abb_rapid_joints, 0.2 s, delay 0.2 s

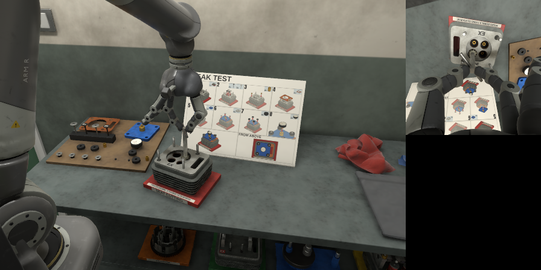R joints 37 12 6 107 -21 71 -118, 472 -255 211, 0 0 -100, 38 92 0, 7, tips 0 -19 176, 30 113 166, 0 12 177, -30 115 165. Torso joints 710. Base. Camera -267 -322 622, 86 1 -52, 1 -100 0
MoveAbsJ [36.8,12.4,5.7,106.8,-21.2,71.3,-117.5], vmax, fine, tool0;
g_MoveTo 7.4;
Set_thumb [0.0,-19.1,175.5];
Set_index [30.3,113.5,166.3];
Set_middle [0.0,11.6,177.3];
Set_ring [-30.3,115.2,165.1];
Set_torso [709.7];
Set_base [0.0,0.0,0.0];

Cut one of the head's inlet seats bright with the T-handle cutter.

MoveAbsJ [37.7,13.2,6.7,107.9,-20.8,68.9,-127.0], vmax, fine, tool0;
g_MoveTo 0.0;
Set_thumb [0.0,-5.8,170.3];
Set_index [30.3,117.5,163.3];
Set_middle [0.0,-9.4,168.2];
Set_ring [-30.3,117.7,163.5];
